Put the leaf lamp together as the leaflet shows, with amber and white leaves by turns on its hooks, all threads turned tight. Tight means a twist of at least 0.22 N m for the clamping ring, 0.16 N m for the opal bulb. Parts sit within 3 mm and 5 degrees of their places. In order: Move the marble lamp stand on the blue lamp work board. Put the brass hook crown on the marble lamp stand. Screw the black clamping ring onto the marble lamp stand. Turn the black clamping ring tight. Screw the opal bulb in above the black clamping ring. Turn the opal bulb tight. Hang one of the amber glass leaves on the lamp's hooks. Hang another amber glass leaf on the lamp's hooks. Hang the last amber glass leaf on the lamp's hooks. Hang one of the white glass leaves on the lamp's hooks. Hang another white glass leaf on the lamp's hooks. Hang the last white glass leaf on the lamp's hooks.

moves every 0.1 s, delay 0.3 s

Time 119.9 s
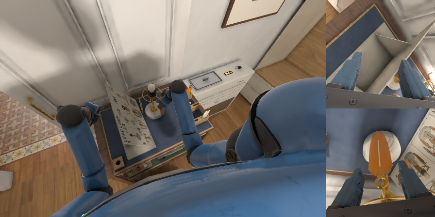C557 R499668375471593524438501422060e537650293 L418641341487584553543457579064e439648255

R541505542505510491500
R537505548501516496500
R535506549497518499500
R535506547493520501500
R535506544489521503500
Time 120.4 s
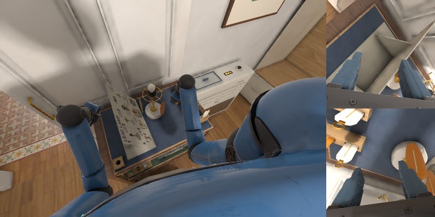C557 R519665386489594533441521422060e539649298 L418641341487584553543456579064e439648255

R534505541485519502500
R532504538483516500500
R527507532484512499500
R521512525487509499500
R512509514492506499500
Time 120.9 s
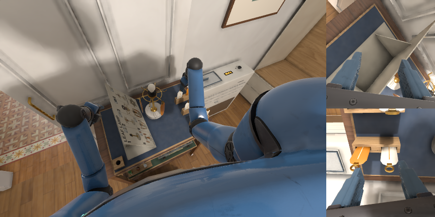C557 R538668410497598519417508445060e542637323 L418641341487584553543456579064e439648255

R505503504
hold
hold
hold
hold
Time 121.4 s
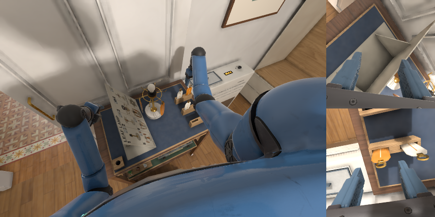C557 R547672421500600499410500457060e545621341 L418641341487584553543457579064e439648254

R500515501
R499529500
R499532499
R499527500500501500500
R500524500
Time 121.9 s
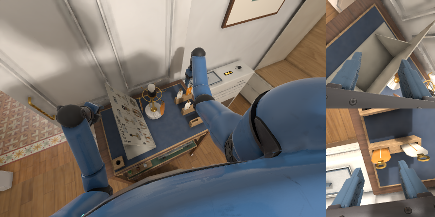C557 R547674421500600500410500457060e545622342 L418641341487584553543457579064e439648255

R500521500
R500513499
hold
hold
hold
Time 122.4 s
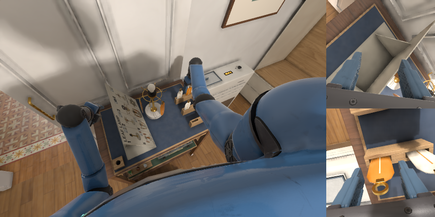C557 R546690421500600499409500458060e545621342 L418641341487584553543457579064e439648255

hold
R500500500500500500471
hold
hold
hold
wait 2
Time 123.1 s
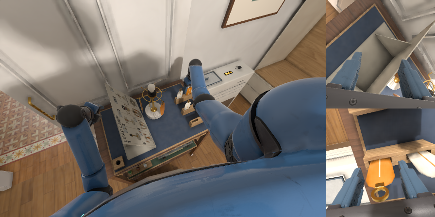C557 R546691421500600500409500458060e545621342 L418641341487584553543457579064e439648255

hold
hold
R501487500
R500473500500499500500
R500461500501497500500
R498456501502492500500
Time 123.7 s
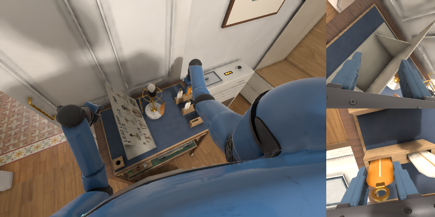C557 R546690421500600500409500458043e545621342 L418641341487584553543457579064e439648255

R494465505505478500500
R489481508507464499500
R482491507509458498500
R475493506509457497500
R467493504509457495500
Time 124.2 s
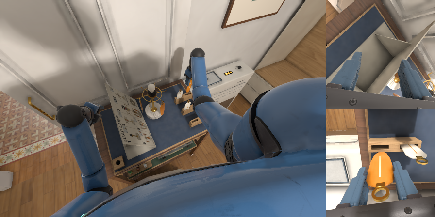C557 R545672423499600505422503437043e545623341 L418641341487584553543457579064e439648255

R460494502508457494500
R454496499506457493500
R450499497503457492500
R448502496501457492500
R448504496498457492500
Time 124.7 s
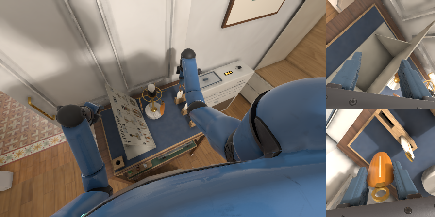C557 R527668425497598520493519402043e538627336 L418641341487584553543457579064e439648255

R451504494496457493500
R455502494494458493500
R461500493493458494500
R468498493492460495500
R476500490493466497500
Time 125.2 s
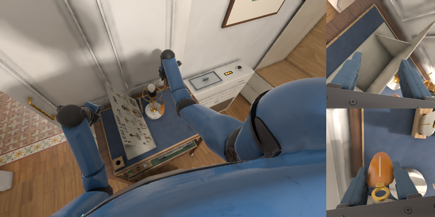C557 R500670422497599514570512429043e526624337 L418641341487584553543457579064e439648255

R483502488494474498500
R492503491497485499500
R498500497
hold
hold
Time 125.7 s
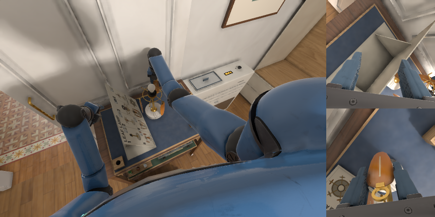C557 R486671417500600500599500483043e516613343 L418641341487584553543457579064e439648255

R499504495
R498509489
R497510488
R498508491
R499508492
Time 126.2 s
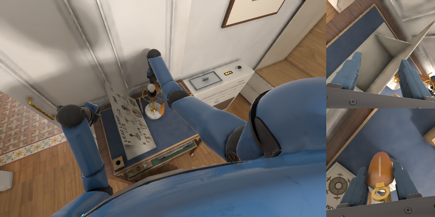C557 R485672415500600500599500484043e516614342 L418641341487584553543457579064e439648255

R499507493
R499507493
R499506494
R500504496
hold
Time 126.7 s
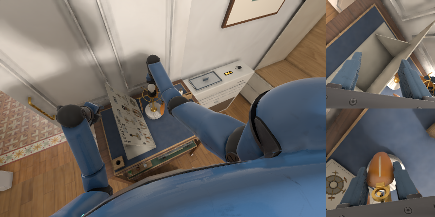C557 R484677411500600500599500484043e516620337 L418641341487584553543457579064e439648255

R500499500
hold
hold
hold
R500500500500500500517
